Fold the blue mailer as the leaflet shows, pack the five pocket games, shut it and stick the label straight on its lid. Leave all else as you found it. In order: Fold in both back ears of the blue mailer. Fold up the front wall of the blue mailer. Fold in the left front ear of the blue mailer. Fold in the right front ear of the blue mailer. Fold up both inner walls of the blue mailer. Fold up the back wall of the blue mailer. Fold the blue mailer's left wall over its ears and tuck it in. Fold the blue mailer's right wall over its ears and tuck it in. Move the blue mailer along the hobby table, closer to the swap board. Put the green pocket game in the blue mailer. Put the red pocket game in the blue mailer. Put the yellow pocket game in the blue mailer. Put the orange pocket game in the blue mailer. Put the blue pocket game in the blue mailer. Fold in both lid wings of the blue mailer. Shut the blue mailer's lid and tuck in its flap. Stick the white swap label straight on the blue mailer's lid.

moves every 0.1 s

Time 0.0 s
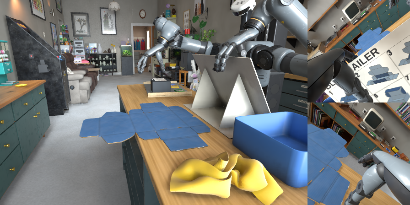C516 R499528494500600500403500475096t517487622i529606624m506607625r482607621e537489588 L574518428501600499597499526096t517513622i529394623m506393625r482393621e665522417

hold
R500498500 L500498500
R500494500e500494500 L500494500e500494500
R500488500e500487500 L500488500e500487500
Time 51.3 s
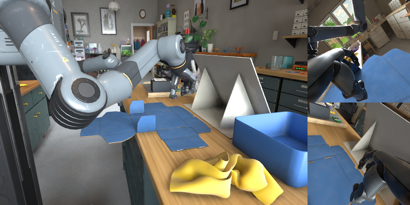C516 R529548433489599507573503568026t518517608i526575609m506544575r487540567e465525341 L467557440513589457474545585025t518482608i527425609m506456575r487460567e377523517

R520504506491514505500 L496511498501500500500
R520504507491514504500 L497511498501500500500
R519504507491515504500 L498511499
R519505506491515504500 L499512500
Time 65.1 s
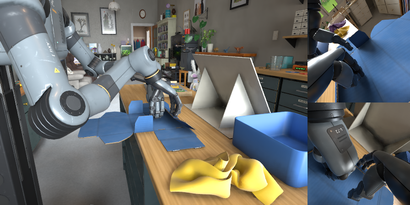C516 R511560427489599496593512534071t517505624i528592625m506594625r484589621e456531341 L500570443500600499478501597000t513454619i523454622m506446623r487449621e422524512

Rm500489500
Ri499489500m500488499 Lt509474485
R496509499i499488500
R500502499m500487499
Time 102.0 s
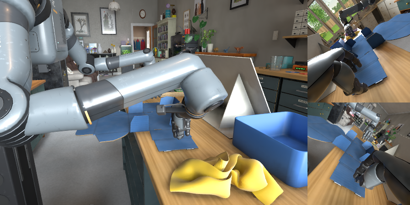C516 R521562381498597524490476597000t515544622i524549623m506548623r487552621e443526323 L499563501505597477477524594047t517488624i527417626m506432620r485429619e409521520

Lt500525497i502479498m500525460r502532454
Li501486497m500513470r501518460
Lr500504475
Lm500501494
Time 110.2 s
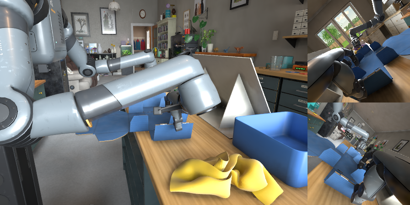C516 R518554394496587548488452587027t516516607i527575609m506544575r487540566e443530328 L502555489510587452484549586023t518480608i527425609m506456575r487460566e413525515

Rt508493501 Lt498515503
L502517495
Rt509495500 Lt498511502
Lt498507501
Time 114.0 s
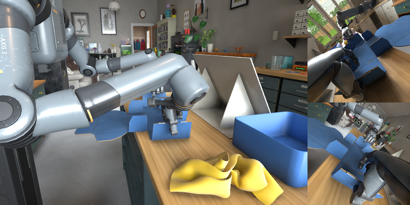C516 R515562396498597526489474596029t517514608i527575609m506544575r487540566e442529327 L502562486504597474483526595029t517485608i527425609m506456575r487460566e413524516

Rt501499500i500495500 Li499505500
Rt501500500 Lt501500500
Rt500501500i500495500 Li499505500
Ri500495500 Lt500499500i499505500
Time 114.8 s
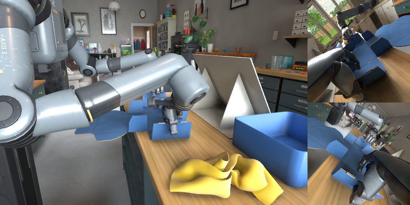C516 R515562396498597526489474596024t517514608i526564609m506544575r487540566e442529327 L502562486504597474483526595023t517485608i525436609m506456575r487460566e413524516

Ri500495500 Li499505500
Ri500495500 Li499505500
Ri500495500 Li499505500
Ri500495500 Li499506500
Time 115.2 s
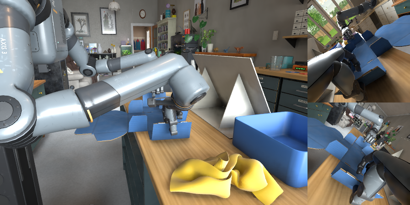C516 R515562396498597526489474596020t517514608i525557609m506544575r487540566e442529327 L502562486504597474483526595019t517485608i525443609m506456575r487460566e413524516

Ri500495500 Li499506500
Ri500495500 Li499505500
Rt500501500i500499500 Lt501493499i500505496m500500499r500500499
Rt500508499i499495496m500500499r500500499 Lt501484497i499510491m500500497r500500497
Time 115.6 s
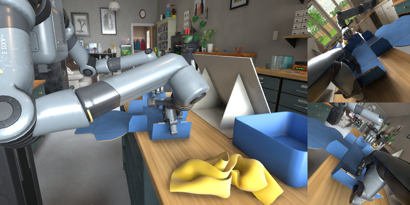C516 R515562396498597526489474596018t517514608i524553609m506544575r487540566e442529327 L502562486504597474483526595015t517484608i524449609m506456575r487460566e413524516

Rt501517497i499489491m500500497r500500497 Lt502476493i499516485
Rt502524493i499483486 Lt502479493i499513489m500500497r500500497
Rt502521493i499486489m500500497r500500497 Lt502481493i499513493m500500497r500500497
Rt503523490i499486493m500500497r500500497 Lt503477489i499515491m500500497r500500497
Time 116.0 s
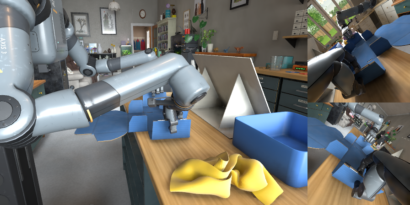C516 R516562395498597525489475596001t518526609i524542601m506544571r487541564e442529327 L502562486504597475483526595000t518472609i524457604m506456570r487459562e413524516

Rt503525487m500500497 Lt503477487i499516488m500500497r500500497
Rt503525486i499486491m500500497r500500497 Li499516485m500500497r500500497
Rt503525484i499486488m500500497r500500497 Lt503477485i499516484m500500497
Ri499485486m500500497 Lm500500497r500499497
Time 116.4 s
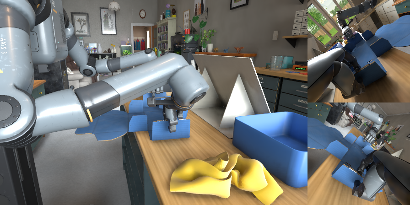C516 R515561396497597525490474596000t518527611i524542604m506544567r487541560e442529327 L502562486504597475482526595000t518471610i524457606m506456567r487459559e413524516

Rm500500497r500501497
Lm500500497r500499498
Ri499484485m500501498r500501498
R499497502 L499497498
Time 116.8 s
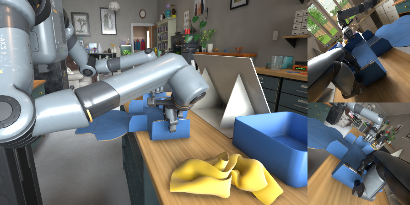C516 R515562396497597526490474596000t518528611i524543604m506544565r487542558e442529327 L502562486504597475481525595000t518471610i524456606m506456564r486458557e413524516

R498491503 L498492498
R498485506499499500500 L498486496501502499500
R497481509498499499500 L500481492503502500500i499517482m500499500r500499500
R497479513496498499500i499483483m500500499r500501499 L501479487504501501500
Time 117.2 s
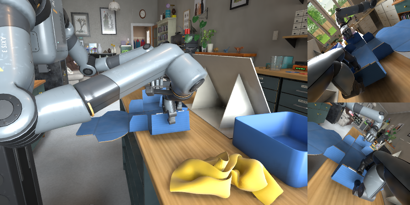C516 R515555398498597522491477597000t517528611i524543605m506545564r487542557e443528326 L502555485504598478482522596000t518471610i524456606m506455563r486457557e412523517

R497479516495498499500 L502479483505501501500
R497481519494498499500 L503481480506502501500
R496483522494499499500 L503483477506502501500
R495486525493499499500 L503486475506502501500
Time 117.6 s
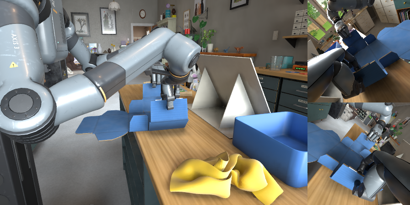C516 R514547405499599512491488599000t517528611i524543605m506545563r486543556e449527327 L503547477502599489481512597000t518471610i524456606m506455563r486457557e416521518

R495490526492498500500 L503490474507502501500
R496493525493498499500 L503493475507501501500
R496495524494498499500 L502496476506501501500
R496498521495498499500 L502499478506502501500
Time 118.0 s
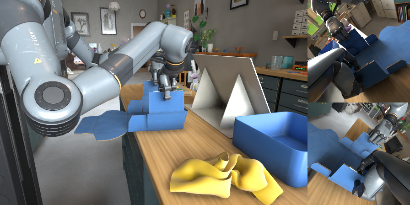C516 R512543415500600500490500600000t518528611i524543605m506545563r486543556e458525332 L505544468500600500481500598000t518471610i524456606m506455563r486457557e422520517

R497500518496498500500 L502501481505502501500
R497501514497499500500t503523484i499483481 L501502486
R498502509 L501503491500502501500
L500503495
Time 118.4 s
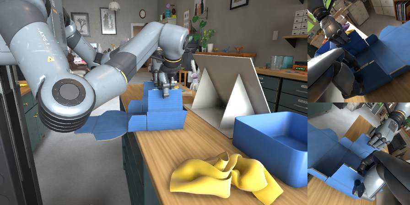C516 R512543420500600496491504600000t517528611i524543605m506545563r486543556e462525335 L505543463499600504481496598000t518471610i524456606m506455563r486457557e426519515

R499502502501498500500
Lt503479486i499519481
hold
hold
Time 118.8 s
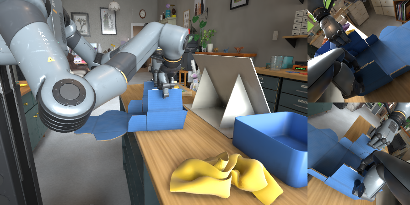C516 R512543420500600496491504599000t518528611i524543605m506545563r486543556e462525336 L505543463499600504481496598000t518471610i524456606m506455563r486457557e426519515

hold
R500502498502497500500 L498503504498500499500
R502502495503496500500 L497503509497499499500
R505502491504495501500t503522486 L496504514495499499500
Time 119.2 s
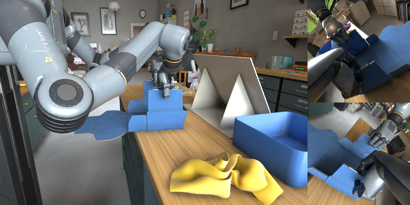C516 R512543419501600498489502599000t518528611i524543605m506545563r486543556e462525335 L505543465500600502479498598000t518471610i524456606m506455563r486457557e424520516

R508503488506495501500 L495504518493498499500
R509505485508495501500 L495506521492498499500
R510507484510495502500e490504496 L495507522491498498500
R511509484511495502500 L494508521490498497500
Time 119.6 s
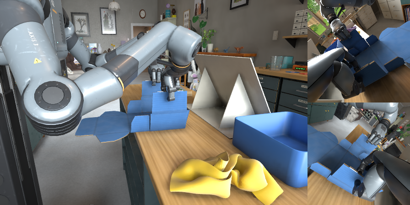C516 R516543412498599511483489598000t518528610i524543604m506545563r486543556e459525332 L502545474503599490474511596000t518471610i524456606m506455563r486457557e416521518

R512511485511495502500 L494508521489498497500
R512512487511495502500 L494509519489498497500
R510512490510495502500 L495509516490498497500
R506509495506496502500 L497507509
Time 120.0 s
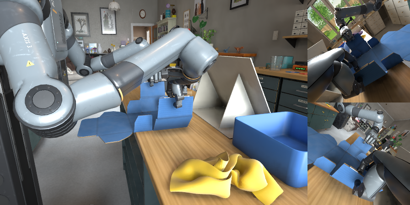C516 R520547407495597524479475595000t518528610i524544604m506545563r486543556e456526331 L500547481508597476470525592000t518471610i524456606m506455563r486457557e407524518

L499504503
Ri499481481 L501502500499501500500
hold
Rt502518492i499485486 Lt502483491i499515485
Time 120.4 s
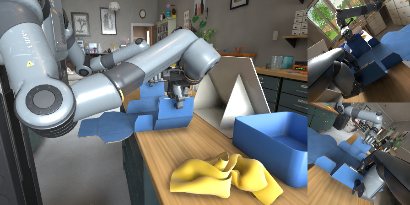C516 R520547407494597525479475594000t518528610i524544605m506545563r486543556e457526332 L500548482508597476469526592000t518471610i524456606m506455563r486457557e406524518

Rt501506498i500494496 Lt501494497i500506495
Rt500499500i500501500 L501502499t500501500i500500501
Ri500501500 Lt500502500i500499501
Rt500498499i500502500 Lt500502500i500498501
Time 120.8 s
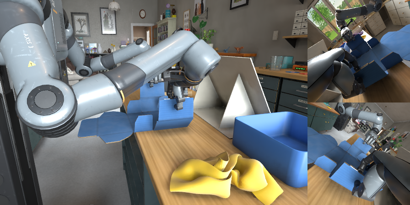C516 R520547407494597525478474594002t518527610i524545605m506545563r486543556e457526332 L500548481508597475470526592002t518473610i524455607m506455563r486457557e406524518

Rt500498499i500502500 Lt500502499i500498500
Rt500495499i501507501m500500502r500499502 Lt500504499i501492501m500500502r500501501
Rt500492499i502518503m500499506r500499505 Lt500507498i502483501m500501506r500501505
Rt500491498i502522503m500500506r500499505 Lt500510500i502479502m500500506
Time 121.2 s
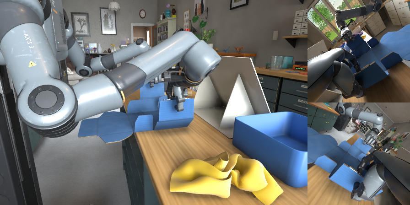C516 R520548407494597525477474594014t518520609i525557607m506544567r487542560e457526332 L500548481508597475471526592013t518478608i525443608m506456567r487458560e407524518

Rt500490501i502521502m500500506r500499505 Lt500505499m500500506r500501505
Rt500495500i501513501m500500506r500499505 Lt500500499i501492501m500500505r500501505
Rt500499499r500499504 Lt500496499i500497500m500501505r500501504
Rt500503498m500499503r500499503 Lt500495500r500501503
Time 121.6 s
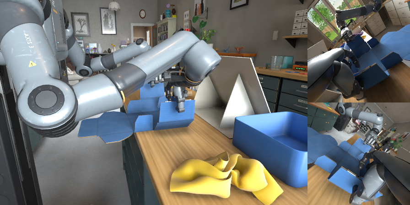C516 R520548407494597525477474594028t518514608i526574609m506544574r487541565e457526332 L500548481508597475471526592020t518480607i526431609m506456574r487459565e407524518

R500499500t500504499i500501500 L499499500r500501502
R500498499m500500501 L499498501
R500494497 L499495503
R501490495 L499490504
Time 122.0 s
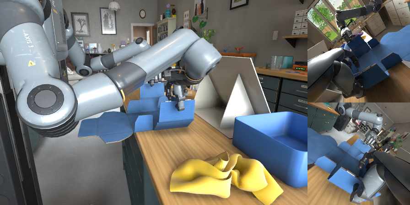C516 R520546407494597525477474594025t518517608i527575609m506544575r487540566e457526332 L500546482508597475471526592017t518477608i526431609m506456574r487460567e406524518

R502485493 L498485507
R502482491 L497481508
R502480491 L497479508
R501480496 L495480505
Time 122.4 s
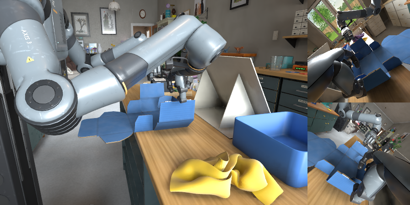C516 R521539403494597525477474594025t518517608i527575609m506544575r487540566e459524330 L499539485508597475471526592017t518477608i526431609m506456574r487460567e407522521

R498485516 L484486491
R495491538499499500500 L472495475501499501500
R492496549497498499500 L469507468504496502500
R491501551494497498500 L471517467506493503500
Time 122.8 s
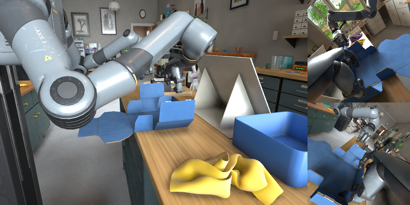C516 R519534419494597522475477594025t518517608i527575609m506544575r487540566e464523335 L487538475507598480466522592017t518477608i526431609m506456574r487460567e398523520

R491508550491495496500 L476525467508491504500
R491514548488493496500e522496532 L481531468509490504500e478509488
R492522544488493496500 L485536474507491503500
R492530537490494496500 L489536481505493502500
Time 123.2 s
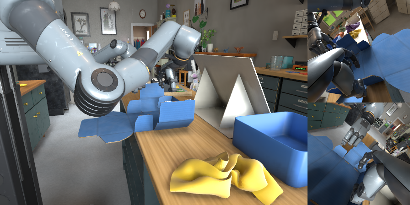C516 R516542439498600504465495594025t518517608i527575609m506544575r487540566e474521349 L479552463503600492453509588017t518477608i526431609m506456574r487460567e388526516

R495539523494497497500 L493523489503496501500
R498543509497499498500
R499529501
R500511499 L501500500
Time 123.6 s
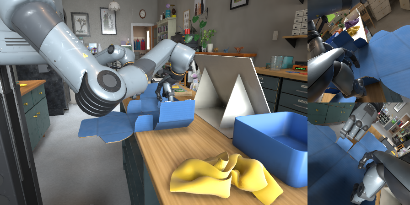C516 R515556443500600500463500593025t518518608i527575609m506544575r487540566e474523353 L478555461503600493451507587017t518477608i526431609m506456574r487460567e386527514

hold
hold
hold
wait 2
R500499499
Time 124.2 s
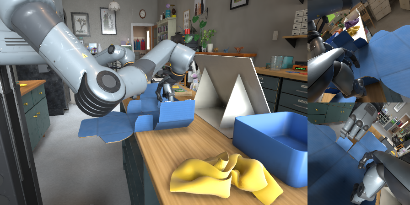C516 R515556443500600500463500593025t518518608i527575609m506544575r487540566e473523353 L478556461503600493451507587017t518477608i526431609m506456574r487460567e386527514

hold
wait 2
Rt500500501i500501502m500500501
Rt499496507i500508509m500501511r500499505
Rt499485514i501519515m500510531r500503526
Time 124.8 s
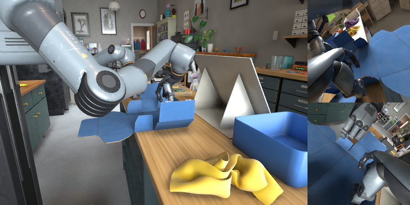C516 R515556442500600500463500593027t517517610i527577612m506544578r487540567e473523353 L478556461503600493451507587017t518477608i526431609m506456574r487460567e386527514

Rt500475513i502525512m500538546r498529550
Rt500476507i502519505m500560537r496557548
Rm500553518r495558528
Ri500505499m500526501r497535507
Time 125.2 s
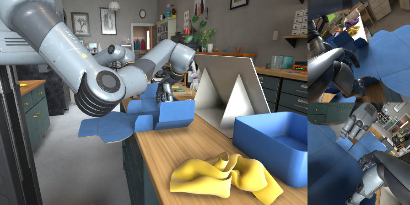C516 R515556442500600500463500593087t517492623i529603624m506589625r485578621e473523353 L478556461503600493451507587017t518477608i526431609m506456574r487460567e386527514

Rt500497499m500510498r499516498
Rm500504500r499509498
hold
Rm500501500
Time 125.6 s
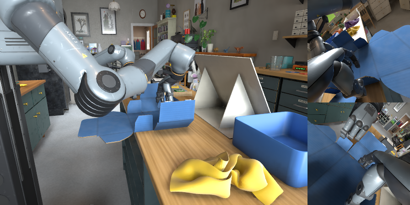C516 R515556442500600500463500593096t516488622i529606623m506608625r482606621e473523353 L478556461503600493451507587017t518477608i526431609m506456574r487460567e386527514

hold
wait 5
R500504498t500512502i500495501m500494500r500495500 L500501501
R500508497 L499503501500501500500
R500509498i500495501m500494500r500495500 L498505501499502500500
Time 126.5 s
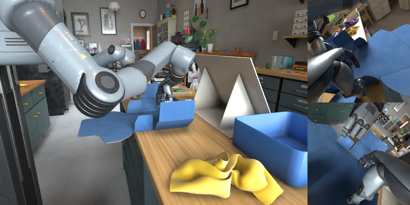C516 R515558442500600500463500593088t517497623i529601624m506602624r482602621e473523352 L478556462503600493452507587017t518477608i526431609m506456574r487460567e385527514

R500509499t500506500i499494500m500494500r500495500 L498505501499502500500
R499510500t500505500i499494500m500494500r500495500 L499505501500502499500
R499510500t500505500i500495500m500494500r500495500 L499505501
R500511500t500507500i499495500m500494500r500495500 L499507500499501500500
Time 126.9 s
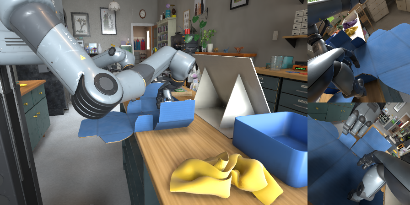C516 R515562442500600500463500593075t517503624i528595625m506595624r483596621e472524352 L478559462504600493454508588017t518477608i526431609m506456574r487460567e384527514

R500511500t500507500i499494500m500494500r500495500 L500510500
R500512500t500506500m500495500r500495500 L500511500500500500500
R500512500t500505500i499495500m500495500r500495500 L500510500
R500511500t500504500i499494500m500495500r500495500 L500508500
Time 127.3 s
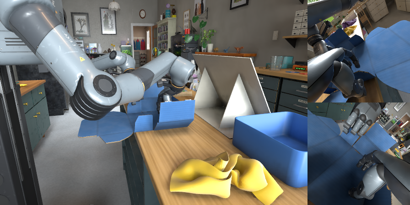C516 R515568442500600500463500593061t517511624i527588625m506588624r484590621e471525353 L478563462504600492454509588017t518477608i526431609m506457573r487460567e384527513

R499511500t500503500m500495500r500495500 L500508500
R500511501t500503500i499495500m500495500r500495500 L499508500m500500503
R501511500t500503500i500495500m500495500r500495500 Lm500499504
R501512500i500495500m500495500r500495500
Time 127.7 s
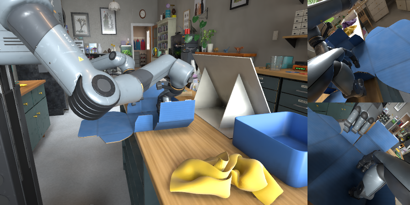C516 R515569442501600500463500593056t517511623i527583625m506583624r484584621e470525353 L478563462505600492454509588017t518477608i526431609m506457571r487460567e384527513

R501512499i499495500m500495500r500495500
Rm500495500r500495500 Lm500499505
Ri500495500m500495500r500495500
Rm500495500r500495500 Lt500497500i500503500
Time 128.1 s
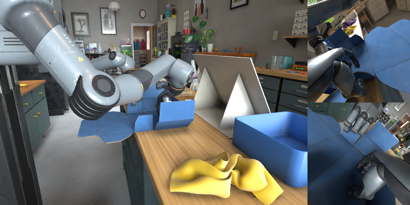C516 R514569442501600500463500593053t517510623i527582624m506577624r485578621e470525354 L478563462505600492454509588017t518477608i526431609m506456571r487460567e384528513

Rt500501500m500496500r500495500 Lt500495500i500505500m500500504
Rm500496500r500495500
Rm500496500r500495500 Li500505500
Ri500495500m500496500r500495500 Li500505500
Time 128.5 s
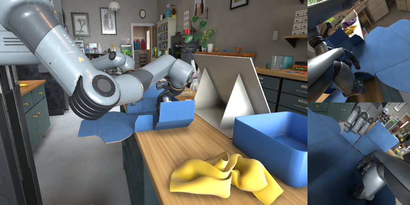C516 R514569442501600500463500593051t517509623i527581624m506572624r485571621e471525354 L478563462505600492454509588009t518472608i525437609m506456571r487460567e384528513

Rm500496500r500495500 Lt500499500i500505500
Rm500496500r500495500 Lt500498500i500505500
Rm500496500r500495500 Lt499497500i499505500
Rm500496500r500495500 Lt499496500i499505500
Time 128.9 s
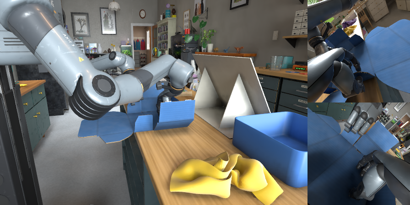C516 R514569442500600500463500593049t517509623i527581624m506567624r486565621e471525354 L478563462505600492454509588004t517470608i525443609m506456571r487460567e384528513

Rm500496500r500495500 Lt500496500i500505500
Ri500499500m500496500r500495500 Lt500496500i499505500
Rm500496500r500495500 Lt500496500i499504500
Rm500496500r500495500 Lt500499500i500503500
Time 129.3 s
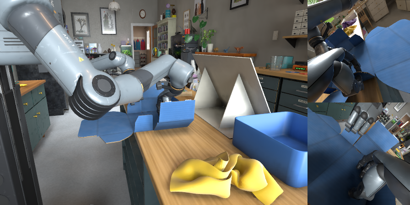C516 R514569442501600500463500593046t517509623i527582624m506562624r486559621e471525354 L478563462505600492454509588000t517466608i524449609m506456571r487460567e384528513

Ri500499500m500496500r500495500 Lt501495497i500504497m500500503r500500499
Rm500496500r500495500 Lt502487492i499511491m500500501r500500497
Rm500496500r500495500 Lt504479487i499517486m500500498
Rm500496500r500496500 Lt504478486i499517485m500500497r500500497
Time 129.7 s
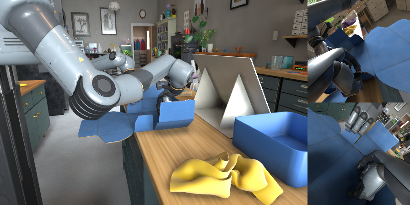C516 R514569442501600500463500593044t517509623i527582624m506558624r487554621e471525354 L478564462505600492454509588000t517464607i524451607m506456570r487460564e384528513

Rm500496500 Lt505476486i499519485m500500497r500500497
Rm500496500 Lm500500497r500500497
Rm500496500 Lm500500497r500500497
Rt501522498i499490500m500497498r499511500 Lm500500497r500500497
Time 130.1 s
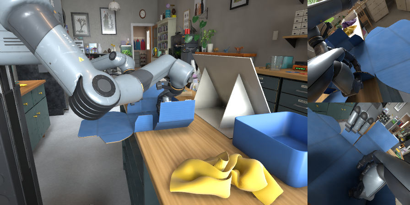C516 R514569442501600500463500593041t517509623i527582624m506553624r487552621e471525354 L478564462505600492454509588000t517464607i524450608m506456565r487460560e384528513

Rt502538492i498481498m500493496 L503504501
Rt504549485i498473495m500491494r499508500 L506501501m500499499r500499498
Rt504540485i498474494m500490496r500499500 L510499503
Rt502520491i498477494r501494500 L514497504
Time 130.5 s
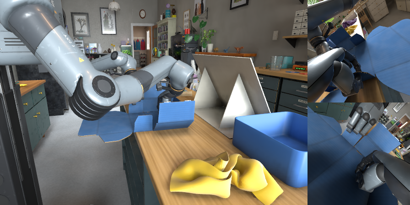C516 R514570443500600501463499593000t520554612i525561621m506543619r486560621e470526354 L480563462504600492454509588000t517463608i524450608m506455564r487459558e386528513

Rt500507499i499486497r501492500 L515495504i499520483r500499499
Rt501507498i499487497m500497499r501493500 L516495504
Rt501509496i499487496 L517496505
Rt502511495i499486496 L518498505m500500499r500499499
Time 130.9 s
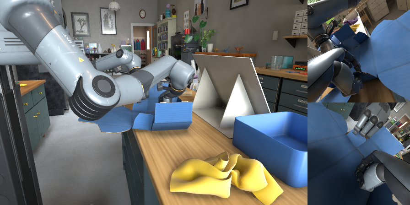C516 R515570442501600501464499593000t519553614i525558621m506542620r487552621e470526354 L486561464503600492454508589000t516463608i524450609m506455564r487458557e391528514

Ri499486495r500499500 L518500505
Rt502512494 L518502504
Ri499486494 L518504504
Rt498484509i500505503m500509505 L517506504
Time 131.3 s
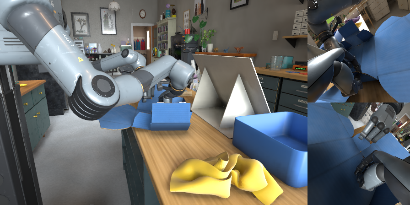C516 R515570442501600501464499593000t519553615i525558622m506543620r487552621e470526353 L491562465503600492455508589000t515463608i524450609m506455563r486457557e397528515

Rt498486509i500503503 L516508504
Rm500508504 L516509504
Rt498491505i500500502 L515510503
Rt499497503i500501502 L513510502
